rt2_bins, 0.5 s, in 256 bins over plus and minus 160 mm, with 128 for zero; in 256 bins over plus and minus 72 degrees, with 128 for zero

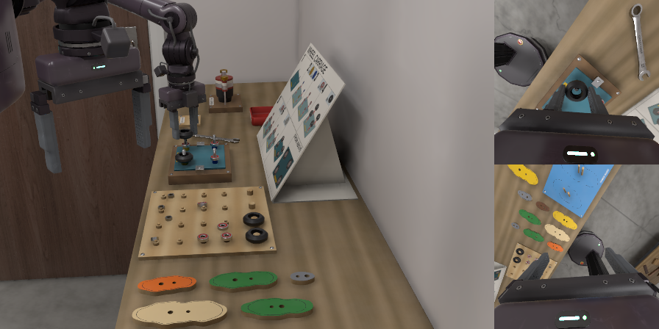R 373 -260 312, 0 0 -100, -74 -68 0, 110. L 359 462 72, 0 0 -100, 75 66 0, 43. Base. Camera 589 -914 571, -5 92 -39, 100 4 -2

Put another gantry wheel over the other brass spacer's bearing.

0 128 128 128 128 128 128 0 128 128 110 128 128 128 169 128 128 128
